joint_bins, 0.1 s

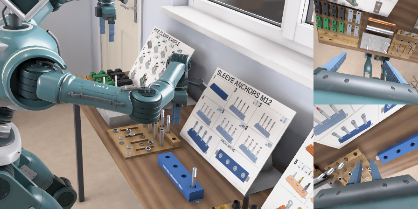R joints 81 37 -79 88 -97 96 -115, 512 -189 892, -1 0 -100, -27 -96 1, 24. L joints 115 55 -87 106 -69 108 -125, 402 253 1089, 0 0 -100, 0 -100 0, 110. Torso joints 337. Base. Camera -84 -1330 1547, 38 82 -42, 92 -40 4

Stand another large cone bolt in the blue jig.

128 116 127 119 126 127 132 56 128 128 128 128 128 128 128 255 128 128 128 128
